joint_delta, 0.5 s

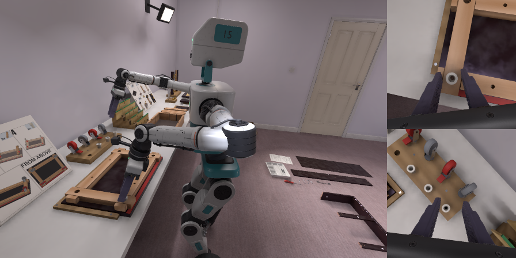R joints 93 30 -78 75 -96 83 15, 625 -137 171, 31 18 -93, 50 -86 0, 45. L joints 43 101 -50 129 -103 64 44, 385 432 68, 35 6 -93, 15 -99 -1, 40. Torso joints 347. Base. Camera 173 984 569, -5 -92 -39, -100 3 6

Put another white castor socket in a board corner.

R500500500499500500499500 L553242583478418745577500 B500500500
